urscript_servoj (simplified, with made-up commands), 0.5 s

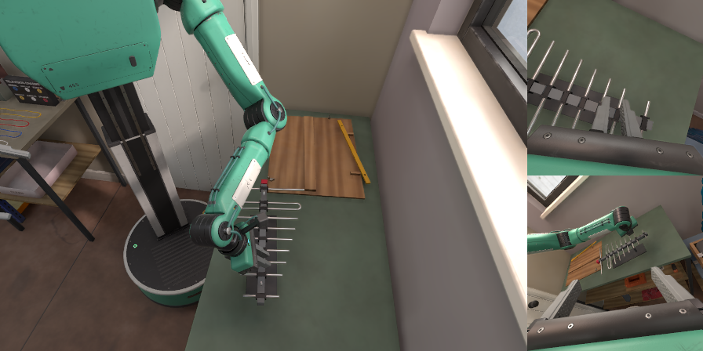R joints -16 37 23 142 -86 78 -10, 363 -235 471, 33 82 -47, 74 -53 -41, 110. L joints 41 16 -62 79 12 -104 -65, 623 172 180, 22 51 -83, 92 -39 0, 16. Torso joints 928. Base. Camera 911 -9 908, -56 34 -76, 51 86 1
right: servoj([-0.2821, 0.6421, 0.4091, 2.4871, -1.4965, 1.3676, -0.1765])
right: rq_move(0)
left: servoj([0.7157, 0.2842, -1.0905, 1.3702, 0.2168, -1.8071, -1.1339])
left: rq_move(217)
set_torso([0.928])
set_base([0.000, 0.000, 0.0000])

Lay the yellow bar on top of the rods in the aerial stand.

right: servoj([-0.2836, 0.6415, 0.4096, 2.4852, -1.4968, 1.3678, -0.1792])
left: servoj([0.5808, 0.4967, -0.8835, 1.5303, 0.3494, -1.8529, -0.9999])
left: rq_move(184)
set_base([0.000, 0.000, 0.0002])
